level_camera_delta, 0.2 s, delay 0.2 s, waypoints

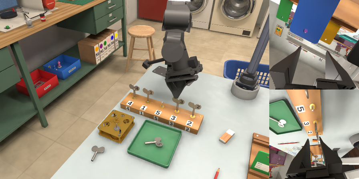R 135 462 586, 34 91 -24, 46 6 89, 31. L 525 445 326, -66 21 -72, 75 26 -61, 75. Camera 576, -1 60 80, 100 2 0

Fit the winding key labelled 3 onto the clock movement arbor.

R507499506502501490500
